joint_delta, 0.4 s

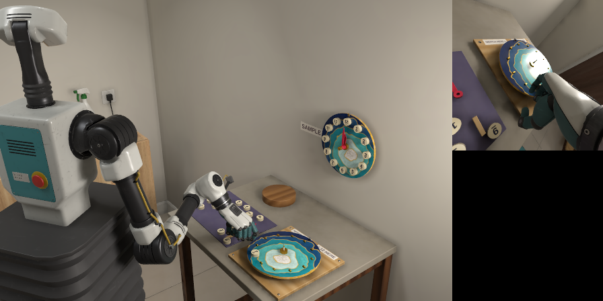R joints -2 13 99 -24 -102 95, 326 -411 855, 0 0 -100, -16 -99 0, 22, tips 16 21 106, 17 73 107, 7 44 74, -10 40 66, -22 40 59. Torso joints 439. Base. Camera -821 -797 1729, 85 32 -41, 34 -94 -4

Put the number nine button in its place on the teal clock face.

R573382397386509532499t501500500i500501500m500500500r500500500l501500499 B500500500
